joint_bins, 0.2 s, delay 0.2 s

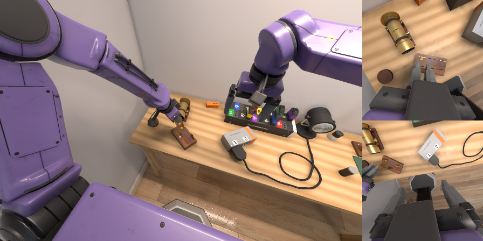R joints 136 28 66 100 98 102 -150, 444 -75 324, 0 0 -100, 0 -100 0, 94. L joints 150 9 10 121 6 -11 -35, 495 165 135, 33 -24 -91, -59 -81 0, 14. Torso joints 663. Camera 120 23 651, 57 19 -80, 31 -95 0

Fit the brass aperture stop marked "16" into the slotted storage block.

128 129 128 129 128 128 128 255 120 128 129 127 125 136 125 0 128
